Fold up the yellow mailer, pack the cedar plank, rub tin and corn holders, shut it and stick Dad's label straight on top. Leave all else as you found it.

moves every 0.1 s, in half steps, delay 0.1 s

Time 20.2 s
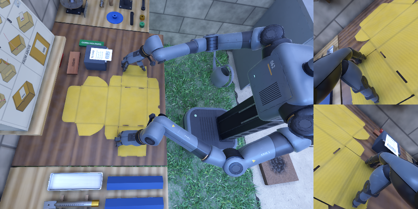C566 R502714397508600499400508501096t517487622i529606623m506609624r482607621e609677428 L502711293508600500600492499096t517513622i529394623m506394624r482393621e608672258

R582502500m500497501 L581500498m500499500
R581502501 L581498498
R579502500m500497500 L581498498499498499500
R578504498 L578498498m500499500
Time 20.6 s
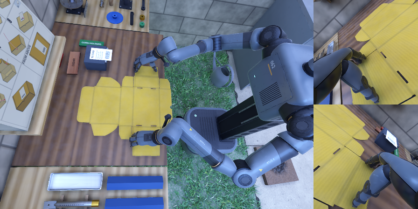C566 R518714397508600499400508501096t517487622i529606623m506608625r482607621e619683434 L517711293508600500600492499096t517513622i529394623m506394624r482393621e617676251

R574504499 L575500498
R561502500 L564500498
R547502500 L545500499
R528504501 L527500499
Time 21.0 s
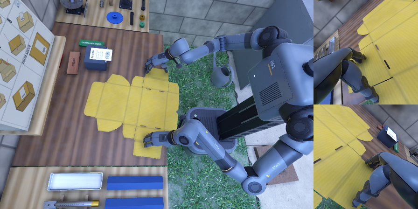C566 R535714397508600499400508501096t517487622i529606623m506606624r482607621e633687440 L535711293508600500600492500096t517513622i529394623m506393624r482393621e631680244

hold
R490486501500496500500 L499484496500504500500
R469454505499490501500 L492452491501510501500e489478483
R457446510497482506500m500501500 L503444497506516503500
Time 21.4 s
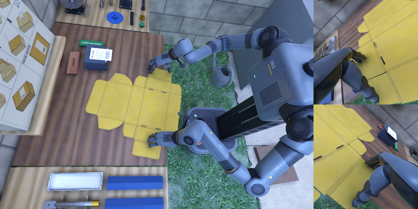C566 R536712397508600499400508499096t517487622i529606623m506605625r482607621e631686440 L537708293508600500600492498096t517513622i529394623m506393624r482393621e631678241

R456470514495474510500 L527468511508526506500
R456490520493468513500m500502500 L543490523510532507500
R457496521491466514500 L547498527510532507500
R456498520492468515500 L544500527510532507500
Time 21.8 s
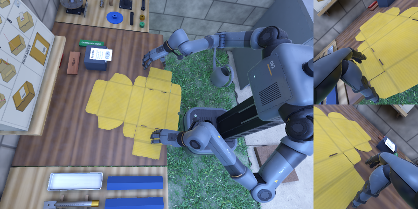C566 R526706401501600496403500478096t517487622i529606623m506607625r482607621e627682443 L543702296504600505597497477096t517513622i529394623m506393624r482393621e638677237

R454500521494468514500 L545500524510532507500
R454502521494466514500 L546500525510534507500
R456500520492466515500 L546498525510534507500
R457500521491468514500 L544498527510532507500
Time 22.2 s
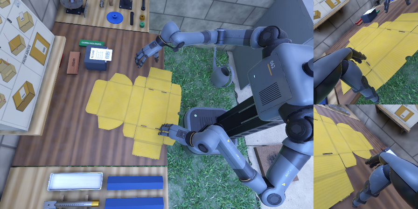C566 R515706405493599490412489453096t517487622i529606623m506607625r482607621e623678444 L553702302500599511588505453096t517513622i529394623m506393624r482393621e647676233

R455500523493468513500 L544500527510532507500
R454500521494468514500 L544500527510534507500
R454500521494468514500 L546498525511534509500
R466500516494474511500 L546500525510532507500
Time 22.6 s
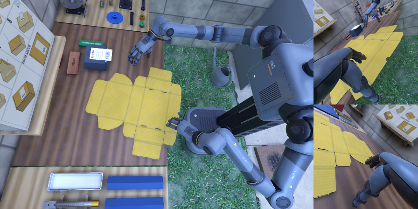C566 R505706409487597481428478434096t517487622i529606623m506607625r482607621e613672441 L563702308498598518573514433096t517513622i529394623m506393624r482393621e653674230

L544500527510532507500
L544498527510534507500
R501498501 L546498525510534507500
L536500521508526506500
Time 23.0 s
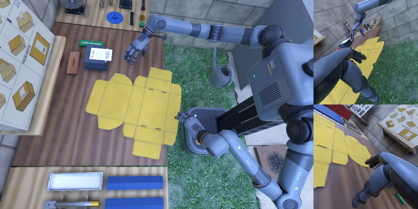C566 R502706410486596478435474429096t517487622i529606623m506607625r482607621e611670440 L572702313498597525555522419096t517513622i529394623m506393624r482393621e657672229

Le502492496
hold
L500500500
hold
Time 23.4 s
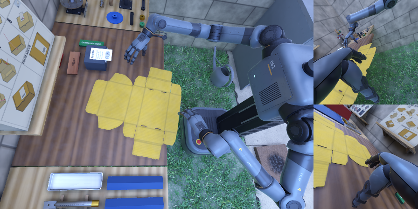C566 R502706411486597478435474429096t517487622i529606623m506607625r482607621e611670440 L577702316499596529545526415096t517513622i529394623m506393624r482393621e658671228

hold
hold
R503498500
hold
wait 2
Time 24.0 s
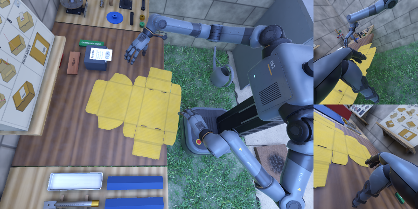C566 R502706411486597478435474429096t517487622i529606623m506607625r482607621e611670440 L577702316499596529545526415096t517513622i529394623m506393624r482393621e658671228

R514496489503514494500 L469498485496488496500
R529494478505528490500 L437496471490474493500
R536494474505532490500 L427494467489470491500
R536494474503532489500 L427494467490470493500
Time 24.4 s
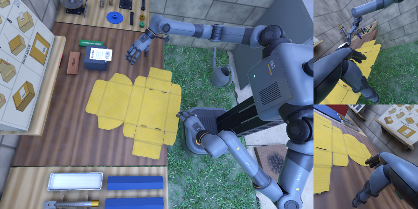C566 R506705408487598483424479438096t517487622i529606623m506607625r482607621e618674444 L568701312499597524556521420096t517513622i529394623m506393624r482393621e651671228

R533496474505532487500 L427494467489468494500
R533496474505532487500 L427494467489468494500
R533494474503532489500 L427494467490470493500
R533496474505532487500 L427496470489470491500
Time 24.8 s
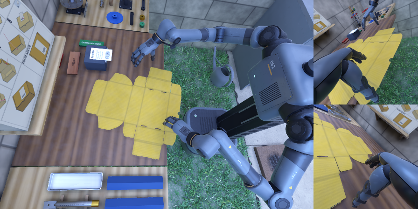C566 R513704403491599488411487456096t517487622i529606623m506607625r482607621e622677444 L554700305499599517573512432096t517513622i529394623m506393624r482393621e644671230

R533496474505532487500 L427496470487468493500
R533494474506532489500 L427494470489470494500
R532494475506532489500 L427494467489470494500
R533494477505532487500 L427496467489468494500
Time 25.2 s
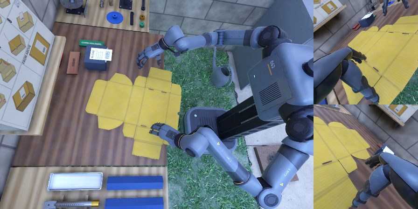C566 R522702397498600494402497482096t517487622i529606623m506607625r482607621e624681442 L535699297503600508588501453096t517513622i529394623m506393624r482393621e629670236

R533496477505532487500 L427496467489470494500
R532500475505532487500 L427498470489470494500
R528512477505530490500 L434518474489474494500
R522528479505526490500 L445538480490480495500
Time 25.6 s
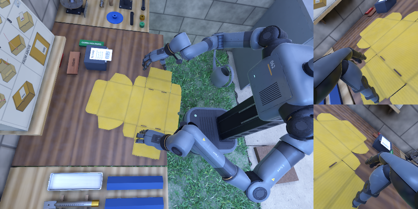C566 R529702392505600497400505507096t517487622i529606623m506607625r482607621e623683437 L519699289507600501597494475096t517513622i529394623m506393624r482393621e617667243

R512542489502516493500 L466548488494488497500
R500550497e507506499 L487548495
R497546500 L499542501
R499534501 L501532501500500503500
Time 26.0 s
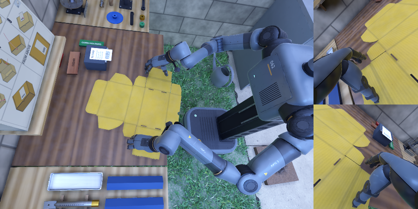C566 R531711390509600498402509518096t517487622i529606623m506607625r482607621e624685435 L513709287510600499598490483096t517513622i529394623m506393624r482393621e614669247

R500518500 L503520500
hold
R501504499501500499500
hold
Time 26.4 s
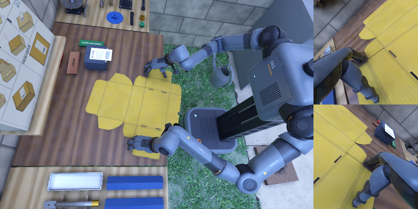C566 R531714390508600498402508517096t517487622i529606623m506607625r482607621e624686435 L513712287508600499598491483096t517513622i529394623m506393624r482393621e615671247

R500504500
R501504501 L501500501
R510504505 L513504505
R518506508499498499500 L525510509500498500500
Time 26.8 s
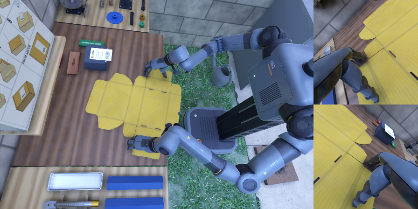C566 R531714390508600499402508517096t517487622i529606623m506608624r482607621e625686435 L514712287508600499598492483096t517513622i529394623m506393624r482393621e616671247

R519506518499496499500 L535510517500496500500
R515506524500494497500m500496501 L538508522500494497500m500503501
R509506530500490497500 L539508524499492496500
R505506528500486497500m500496501 L543508523499490496500m500504501
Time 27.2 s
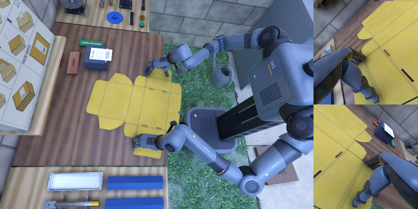C566 R534714393507600499401508513096t517487622i529606623m506609624r482607621e629686439 L521712291507600499599493486096t517513622i529393623m506390624r482393621e621674245

R504506521500484497500m500496501 L559508513499484496500m500505501
R505508509500484497500 L571508502500480497500
R514508503499490496500 L561508498500486497500i500501500m500506502
R520506501499496496500m500496501 L544508497500494494500
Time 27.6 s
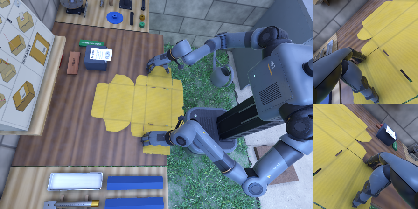C566 R535715397507600500400507502096t517487622i529606623m506608624r482607621e632685443 L533712294506600500600494498096t517513622i529393623m506391624r482393621e630677242

R514506500 L523510498
R504502502500498497500 L509504497
R484472504499494499500m500495501 L499476493502506496500i500499500m500506502
R466444507499488501500 L496448490504512499500
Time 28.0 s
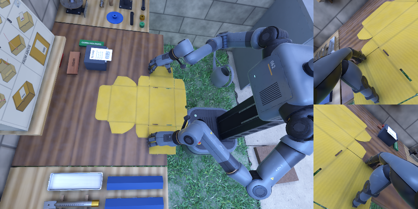C566 R537714397508600500400508500096t517487622i529606623m506606625r482607621e632684444 L537712293507600500600493499096t517513622i529394623m506393625r482393621e631677240

R456452511496478507500m500501500 L511452503506520503500m500500499
R456480517494470511500m500503500 L536480518508528506500m500497499
R455494523493468513500 L546494525510532507500
R455498523491466514500 L546498525510534507500
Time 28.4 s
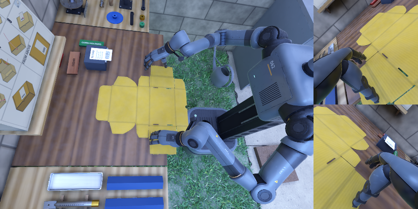C566 R529706400504600498401503485096t517487622i529606623m506605625r482607621e628680445 L540704294505600503599496484096t517513622i529393623m506395625r482393621e634675237

R454500521492466515500 L546500525510534507500m500499500
R456500520492468515500 L544500527510532507500
R456498520492468515500 L544500527510532507500
R457500521494466514500 L546498525510534507500
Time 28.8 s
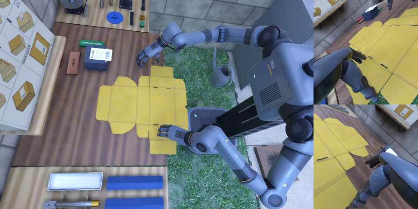C566 R517706404494599491410490457096t517487622i529606623m506607625r482607621e624676447 L552704301500599510590504456096t517513622i529394623m506393625r482393621e645673231

R454500521493466513500 L546498525510534507500
R454500521493468513500 L546500525510532507500
R454500521494468514500 L544500527510532507500
R458500520494470514500 L544500527510534507500e520478484
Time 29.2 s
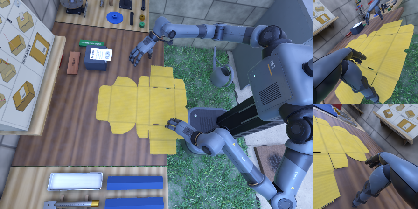C566 R507706409488598483426480436096t517487622i529606623m506607625r482607621e615671444 L562704307498598517575513435096t517513622i529394623m506393625r482393621e652671228

R474500511495480510500 L544498527510534507500
R493500504 L546500525510534507500
L546500525510534507500
L543500525510530507500
